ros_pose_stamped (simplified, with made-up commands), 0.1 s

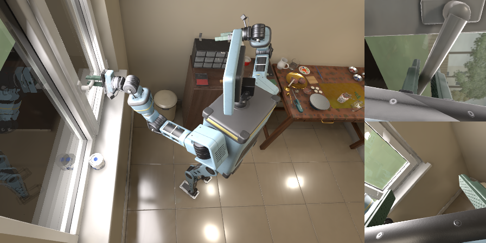R 343 -263 1441, 82 37 -43, 23 -91 -36, 110. L 609 438 1384, 81 58 -8, 22 -18 96, 19. Camera -146 733 2219, 28 -45 -85, -74 -66 11
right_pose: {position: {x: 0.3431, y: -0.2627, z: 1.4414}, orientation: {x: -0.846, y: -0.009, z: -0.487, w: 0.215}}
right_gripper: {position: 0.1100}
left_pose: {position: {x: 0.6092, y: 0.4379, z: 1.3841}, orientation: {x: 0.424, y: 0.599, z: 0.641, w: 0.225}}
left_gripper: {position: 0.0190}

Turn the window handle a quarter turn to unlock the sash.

right_pose: {position: {x: 0.3442, y: -0.2642, z: 1.4400}, orientation: {x: -0.847, y: -0.009, z: -0.486, w: 0.216}}
left_pose: {position: {x: 0.6132, y: 0.4339, z: 1.4104}, orientation: {x: 0.356, y: 0.620, z: 0.632, w: 0.299}}
left_gripper: {position: 0.0001}
